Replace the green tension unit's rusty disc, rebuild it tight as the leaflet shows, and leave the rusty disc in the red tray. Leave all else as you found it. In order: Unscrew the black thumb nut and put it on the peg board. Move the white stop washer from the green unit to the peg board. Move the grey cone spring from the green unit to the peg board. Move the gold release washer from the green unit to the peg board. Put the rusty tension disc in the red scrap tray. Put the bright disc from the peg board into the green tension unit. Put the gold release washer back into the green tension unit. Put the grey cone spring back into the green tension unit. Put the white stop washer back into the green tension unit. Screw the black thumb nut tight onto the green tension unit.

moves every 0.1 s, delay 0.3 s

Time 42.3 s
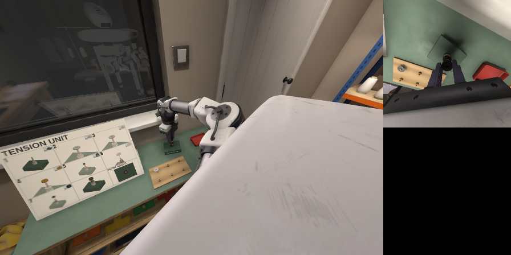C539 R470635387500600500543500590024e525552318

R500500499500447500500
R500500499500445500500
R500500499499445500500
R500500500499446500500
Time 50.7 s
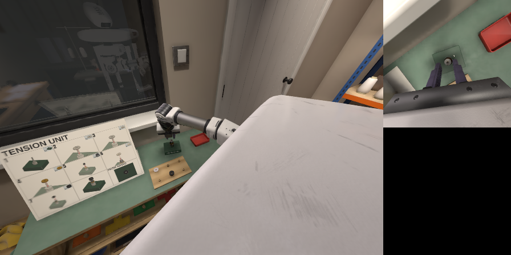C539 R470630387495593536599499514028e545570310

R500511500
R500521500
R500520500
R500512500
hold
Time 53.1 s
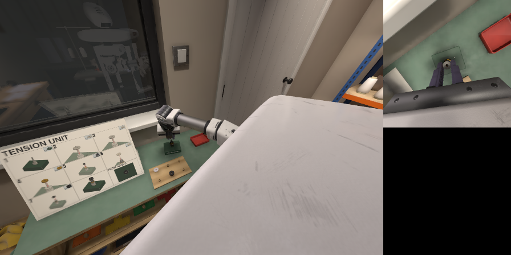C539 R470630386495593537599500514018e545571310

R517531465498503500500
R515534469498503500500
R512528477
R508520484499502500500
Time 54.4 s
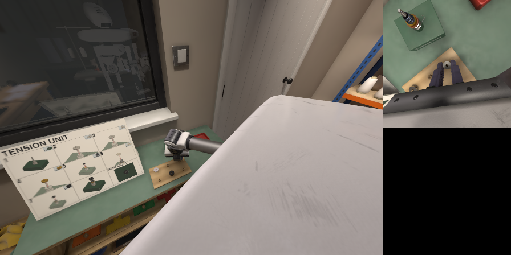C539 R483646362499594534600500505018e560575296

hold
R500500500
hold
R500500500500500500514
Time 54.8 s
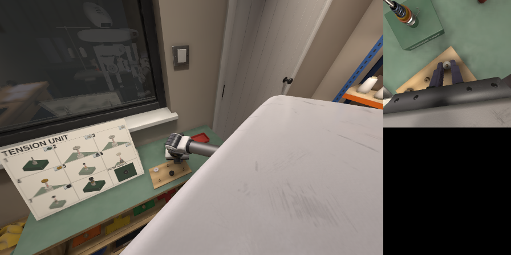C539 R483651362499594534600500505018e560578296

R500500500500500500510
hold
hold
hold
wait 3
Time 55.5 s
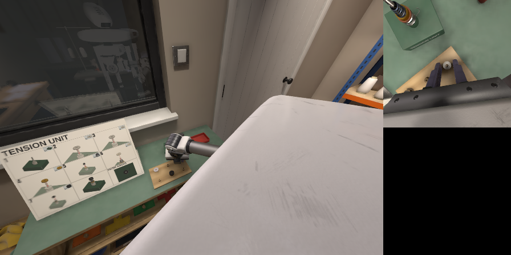C539 R483651362499594534600500505028e560578296

R500492500
R499482502500500500503e499493500
R496471509500499500500e498489502
R492464517500497500500
R487463525500497500500
R484467532500497500496
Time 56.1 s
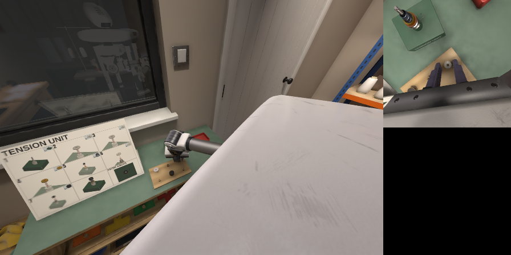C539 R483646362498594534600500505028e560576296

R482478538500496500500
R480489540501496500500
R483497533501498500506
R488501523501499500500
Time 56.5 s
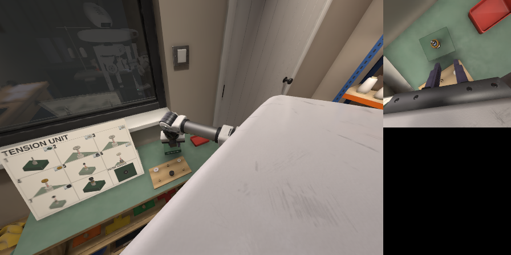C539 R477631374497594534600500510031e554570302

R494501512
hold
hold
hold
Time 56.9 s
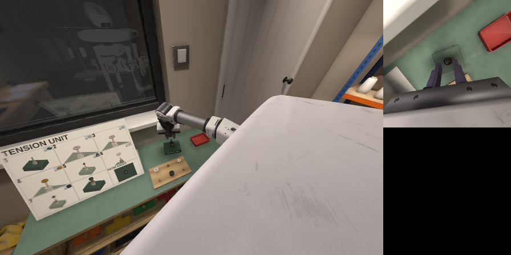C539 R470630387496594534599500513027e545570311

hold
hold
R500513500
R500524500
R500522500
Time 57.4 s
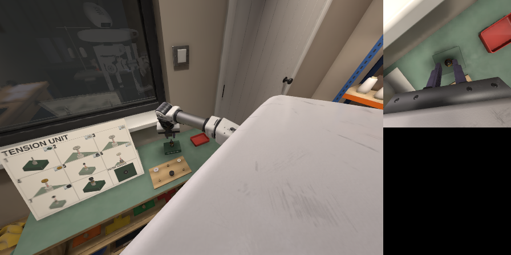C539 R470630387496594534599500513027e544570311

R500512500
R500505500
hold
hold
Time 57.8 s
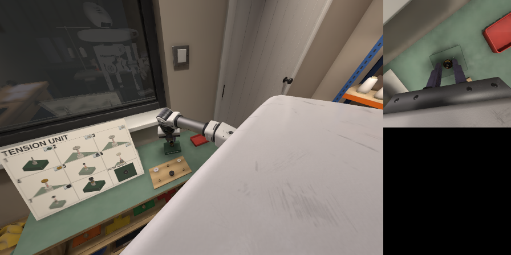C539 R470637387496594534599500513027e544573311

R500500500500500500484
hold
hold
hold
hold
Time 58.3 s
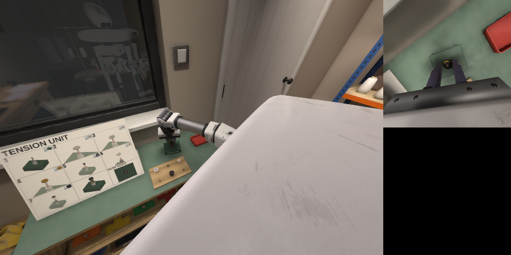C539 R470638387496594534599500513027e544574312

hold
R500493500
R500486500
R500480500
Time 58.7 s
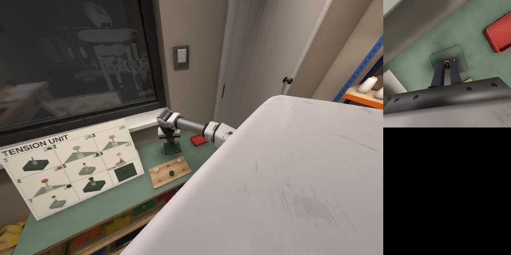C539 R470638387496594534599500513014e544574312

R500479497
R499482483499499500500e507493493
R498490468498497500500
R498505458498496500500
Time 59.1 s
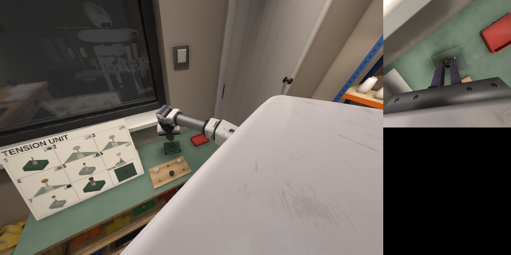C539 R470632387496594534599500513014e544571311

R498518454498496500500
R497527455498497500500
R497529458498497500500
R498525466498497499500
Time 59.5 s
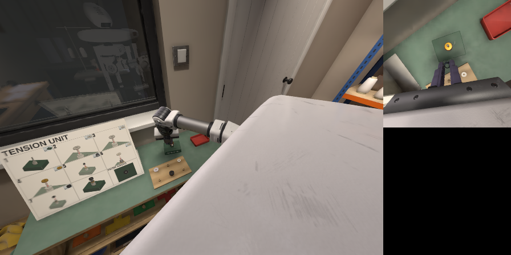C539 R469630372494595532598500517014e549569307

R499518477
R499510488
hold
hold
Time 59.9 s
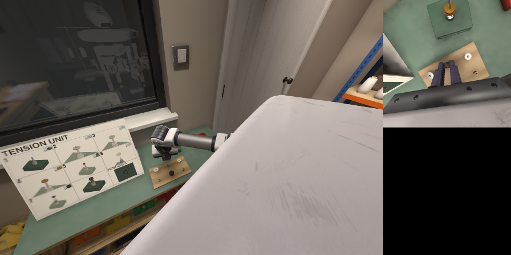C539 R469641356494595530598499522013e554572302

hold
R500506500
R500512500
R500514500
R500512501
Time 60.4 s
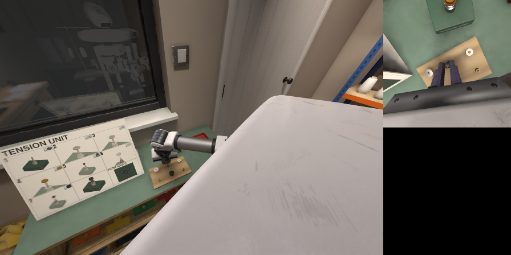C539 R468643354494595529598500522014e555573302

R500507500
hold
hold
hold
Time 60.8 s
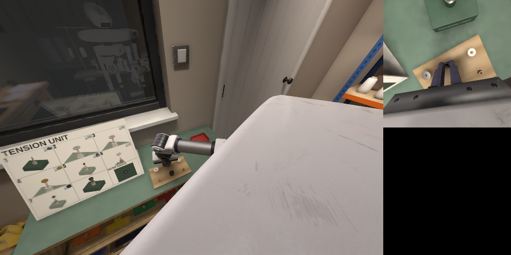C539 R469648354494595529598500522013e555576302

R500500500500500500513
hold
hold
hold
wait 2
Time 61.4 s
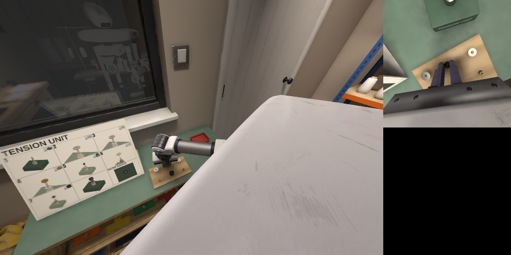C539 R468649354494595530598500522013e555576302

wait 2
R500494500
R500486502500500500504
R501475512500501500500e498492501
R502467525500503500500
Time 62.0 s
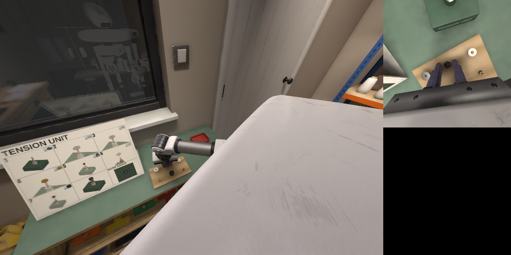C539 R468649354494595529598500522026e555576302

R501466536500503500500
R502470544500503500500
R502480549501503500500
R503490550501503500500
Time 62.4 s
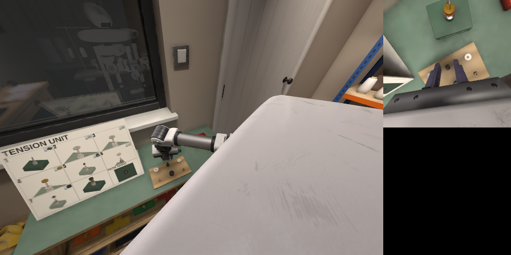C539 R469639360495595530598500520030e553572303

R502498542501503500500
R502501531
R501502516
R501501505
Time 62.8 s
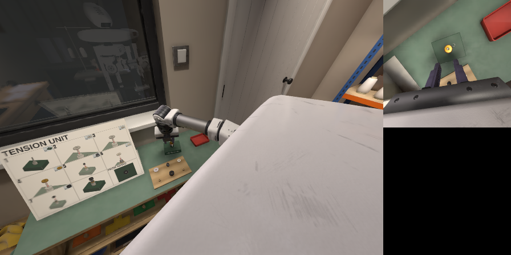C539 R469630380496595530599500515030e546569310

hold
hold
R500508500
R500516500
